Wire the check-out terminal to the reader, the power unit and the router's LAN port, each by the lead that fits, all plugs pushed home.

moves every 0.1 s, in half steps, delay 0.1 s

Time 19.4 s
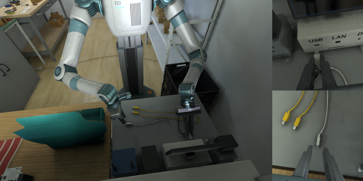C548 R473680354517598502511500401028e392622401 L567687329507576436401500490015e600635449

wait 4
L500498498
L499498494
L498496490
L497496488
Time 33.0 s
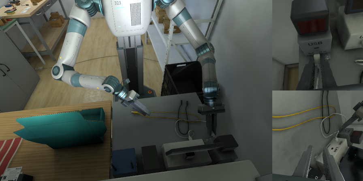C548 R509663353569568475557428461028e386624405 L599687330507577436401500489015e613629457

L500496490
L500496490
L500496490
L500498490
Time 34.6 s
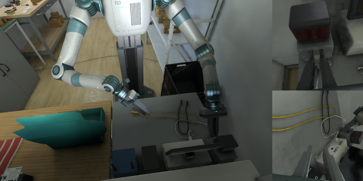C548 R509663353569568475557428461028e386623405 L599687325507578437401500489015e610628451

L500498500498500500500
hold
L498498498
hold
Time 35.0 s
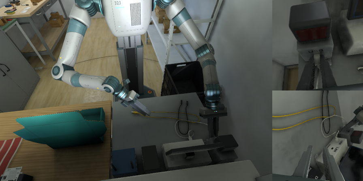C548 R509663353569568475557428461028e386623405 L599687325507577437401500489015e611629451

hold
L498496500
L497496503
L497496505498500498500
hold
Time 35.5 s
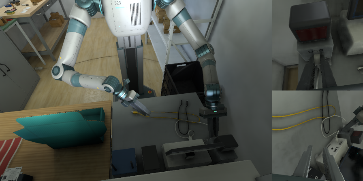C548 R509664353569568475557428461028e386624405 L599687325507577437401500489015e611629451

hold
hold
L497496505500502500514
L497496505500500500513
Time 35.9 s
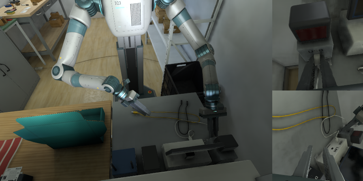C548 R509663353569568475557428461028e385624405 L599687325507577436401500489015e611629452

L499496504500500500500
hold
L498496502
L498484509
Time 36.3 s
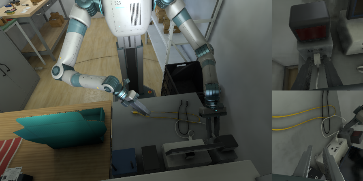C548 R509663353569568475557428461028e386624405 L599687326507577436401500489028e611629452

L496470519
L495452534
L493440544500502500500
L491434551502510500500
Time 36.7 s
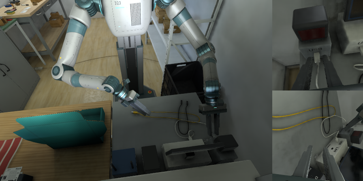C548 R509663353569568475557428461028e386624405 L599680330507577436401500489028e615628456

L485438551502520500500
L481456543502532500500
L477476536502542500500
L478490530504548499500
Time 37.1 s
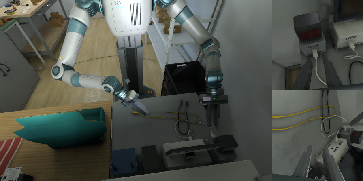C548 R509663353569568475557428461028e386624405 L596673337500577436400501502028e621623461

L479494527504548499500
L477494528504548499500
L477494528504548501500
L478494530504550501500
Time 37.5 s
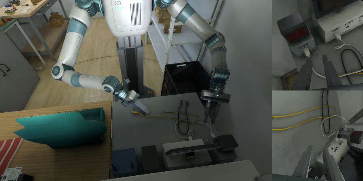C548 R509663353569568475557428461028e386624405 L593672342483579441405501530028e627616463

L478494530504550499500
L478494530502550500500
L478496530502548500500
L480496529502548500500
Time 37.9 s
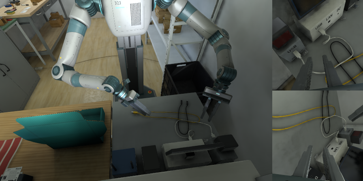C548 R509663353569568475557428461028e386624405 L589672346467580450417501556028e631611463

L478496531503548497500
L478496531503548497500
L478496531502550498500
L480500531502550498500
